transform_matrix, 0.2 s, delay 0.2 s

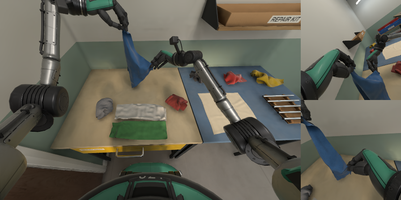R 620 -10 981, 3 75 -66, 99 6 10, 0, tips 14 45 125, 22 53 126, 4 51 125, -13 47 122, -27 49 109. L 628 112 1151, 18 -53 -83, -29 77 -56, 0, tips 14 -47 121, 24 -52 125, 4 -56 125, -13 -49 122, -28 -51 109. Base. Head 0 46. Camera 127 0 1303, 61 0 -79, 0 -100 0
right matrix: -0.116 0.993 0.026 0.620 0.659 0.058 0.750 -0.010 0.743 0.104 -0.661 0.981; gripper: 0.000; thumb: 0.014 0.045 0.125; index: 0.022 0.053 0.126; middle: 0.004 0.051 0.125; ring: -0.013 0.047 0.122; little: -0.027 0.049 0.109
left matrix: -0.938 -0.293 0.184 0.628 -0.346 0.772 -0.534 0.112 0.014 -0.564 -0.825 1.151; gripper: 0.000; thumb: 0.014 -0.047 0.121; index: 0.024 -0.052 0.125; middle: 0.004 -0.056 0.125; ring: -0.013 -0.049 0.122; little: -0.028 -0.051 0.109
base: 0.000 0.000 0.000
head: 0.000 0.803

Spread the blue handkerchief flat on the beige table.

right matrix: -0.137 0.982 0.129 0.635 0.762 0.021 0.647 -0.016 0.633 0.187 -0.751 0.999; thumb: 0.019 0.079 0.108; index: 0.019 0.032 0.117; middle: 0.005 0.043 0.121
left matrix: -0.840 -0.456 0.295 0.642 -0.543 0.694 -0.472 0.127 0.011 -0.556 -0.831 1.144; thumb: 0.019 -0.068 0.110; index: 0.020 -0.038 0.118; middle: 0.005 -0.047 0.121; ring: -0.013 -0.050 0.122
